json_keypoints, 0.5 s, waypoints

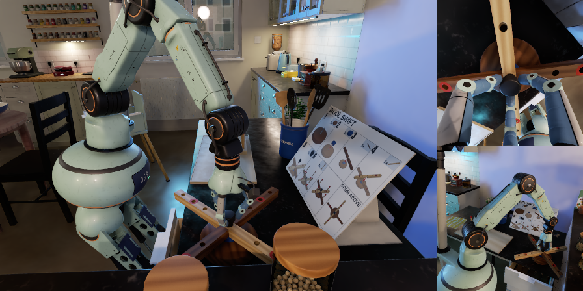R 412 -266 100, 0 0 -100, -97 -26 0, 34, tips 0 -24 146, 21 12 146, -21 14 146. Base. Camera 462 -783 527, -12 91 -40, 99 12 -3
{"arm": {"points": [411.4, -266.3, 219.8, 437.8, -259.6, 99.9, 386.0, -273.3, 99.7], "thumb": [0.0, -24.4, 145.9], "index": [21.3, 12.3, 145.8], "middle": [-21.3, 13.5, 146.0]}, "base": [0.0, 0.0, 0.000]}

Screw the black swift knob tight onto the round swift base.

{"arm": {"points": [411.5, -267.0, 215.0, 429.2, -266.1, 95.1, 394.9, -268.4, 95.0], "thumb": [0.0, 6.5, 127.5], "index": [-15.7, -7.4, 118.1], "middle": [13.5, -11.1, 117.4]}}
